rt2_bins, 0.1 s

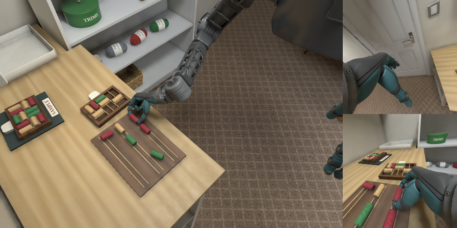R 419 -489 31, 62 -17 -77, -26 -97 1, 29, tips 15 15 125, 15 74 126, 6 44 74, -10 40 66. L 493 54 454, 5 -11 -99, -98 -19 -3, 96, tips 15 12 123, 21 -106 124, 4 -106 125, -13 -107 122. Base. Camera 808 -76 817, -49 -30 -82, -52 85 -1

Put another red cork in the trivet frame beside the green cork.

0 128 126 136 128 128 128 221 128 132 128 128 125 127 128 128 126 128 128 126 128 128 128 128 128 128 0 128 128 128 128 128 128 128 128 128 128 128 128 128 128 128
